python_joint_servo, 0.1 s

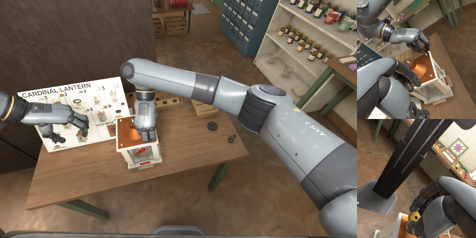R joints 73 11 -67 70 107 -100 -104, 446 105 1085, -1 1 -100, -100 4 1, 16, tips 17 29 123, 25 61 124, 6 62 124, -14 42 57. L joints 94 124 -122 120 -47 46 104, 385 330 1167, -1 1 -100, -50 87 1, 45, tips 17 -16 123, 26 -77 125, 6 -77 125, -13 -40 66. Torso joints 853. Base. Head 1 53. Camera 125 3 1600, 60 1 -80, 2 -100 0
right.servo_j([1.277, 0.183, -1.170, 1.219, 1.874, -1.746, -1.817])
right.gripper.move(0.016)
right.move_thumb(0.017, 0.029, 0.123)
right.move_index(0.025, 0.061, 0.124)
right.move_middle(0.006, 0.062, 0.124)
right.move_ring(-0.014, 0.042, 0.057)
left.servo_j([1.641, 2.161, -2.125, 2.094, -0.819, 0.796, 1.821])
left.gripper.move(0.045)
left.move_thumb(0.017, -0.016, 0.123)
left.move_index(0.026, -0.077, 0.125)
left.move_middle(0.006, -0.077, 0.125)
left.move_ring(-0.013, -0.040, 0.066)
torso.move(0.853)
base.move(0.000, 0.000, 0.000)
head.move(0.017, 0.921)

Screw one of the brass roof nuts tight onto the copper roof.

right.servo_j([1.282, 0.167, -1.178, 1.199, 1.860, -1.753, -1.846])
right.gripper.move(0.001)
right.move_thumb(0.018, 0.040, 0.120)
right.move_index(0.025, 0.056, 0.123)
right.move_middle(0.006, 0.055, 0.122)
right.move_ring(-0.013, 0.042, 0.056)
left.servo_j([1.641, 2.161, -2.125, 2.095, -0.819, 0.796, 1.822])
left.move_index(0.027, -0.077, 0.125)
